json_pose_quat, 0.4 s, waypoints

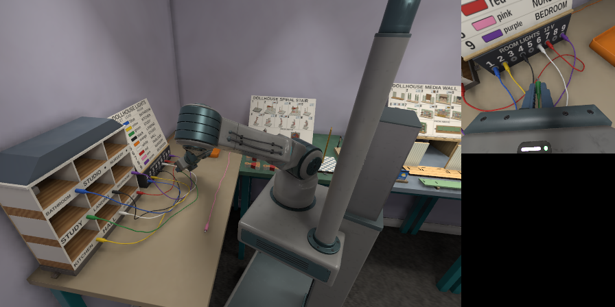R 579 47 867, 69 -7 -72, -10 -99 0, 11. Base. Camera -57 652 1426, 45 -75 -49, -86 -52 2
{"arm": {"position": [0.579, 0.047, 0.867], "rotation": [0.021, 0.926, -0.046, 0.374], "gripper": 0.011}, "base": [0.000, 0.000, 0.000]}

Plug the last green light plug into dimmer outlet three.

{"arm": {"position": [0.628, 0.078, 0.843], "rotation": [-0.057, 0.918, 0.137, 0.368], "gripper": 0.000}, "base": [0.000, 0.000, -0.001]}
